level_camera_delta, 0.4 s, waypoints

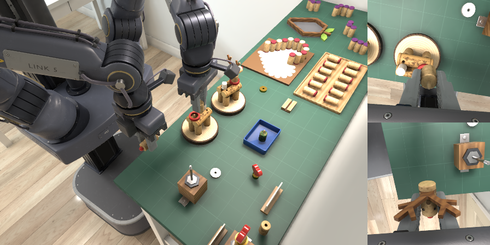R -122 498 352, 0 100 0, 75 0 -66, 21. L 3 523 487, 0 100 0, -56 0 -83, 21. Base. Camera 685, -6 77 63, 100 8 0

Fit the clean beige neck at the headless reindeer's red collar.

R500500500499500500479 L484500518500500501480 B500500500
